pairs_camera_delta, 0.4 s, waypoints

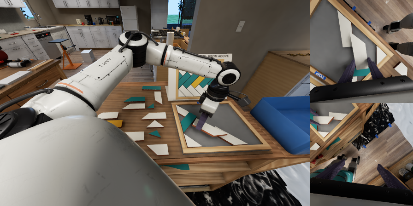R 319 193 62, 0 74 67, 70 48 -53, 128. L 222 99 505, -1 74 67, -62 52 -59, 47. Base. Head 46 42. Camera 493, 0 -74 -67

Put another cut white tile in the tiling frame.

R: position x=+0 y=+0 z=-1 rotation rx=+0.1 ry=+0.0 rz=+0.0 | L: position x=+32 y=+34 z=-2 rotation rx=-0.4 ry=+3.6 rz=+2.4 grip=-10 | base forward=+0 left=+0 turn_left=+0.0 | head pan=-0.3 tilt=+0.0
